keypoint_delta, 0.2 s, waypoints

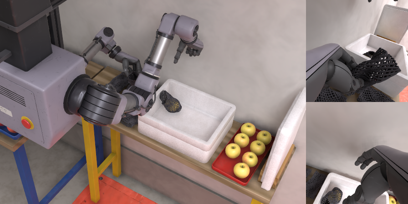R 157 1056 1392, -25 97 3, 62 14 77, 80, tips 15 -1 125, 25 94 126, 5 94 125, -11 40 66, -27 37 59. L -41 1235 1449, 21 67 -71, -97 3 -25, 3, tips 14 -36 124, 21 -55 125, 5 -54 125, -11 -40 64, -27 -38 58. Base. Camera 1376, 2 69 73, 100 -3 0

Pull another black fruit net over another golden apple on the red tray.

R501500500496499496502501503t500500500i500500500r500500500l500500500 L524501501519471482509473483t500499500i500501500m500501499r500500499
